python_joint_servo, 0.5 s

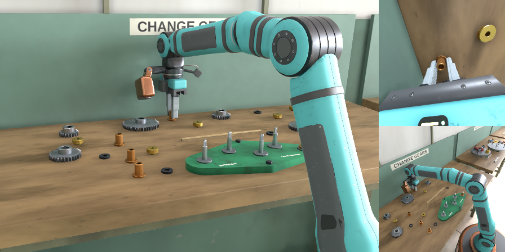R joints -2 18 82 0 79 -86, 841 21 24, 0 0 -100, -100 4 0, 24. Base. Camera -344 660 408, 82 -49 -30, -51 -86 2
arm.servo_j([-0.027, 0.319, 1.439, -0.001, 1.377, -1.499])
arm.gripper.move(0.024)
base.move(0.000, 0.000, 0.000)

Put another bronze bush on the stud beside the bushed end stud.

arm.servo_j([-0.026, 0.308, 1.416, -0.002, 1.414, -1.453])
arm.gripper.move(0.000)
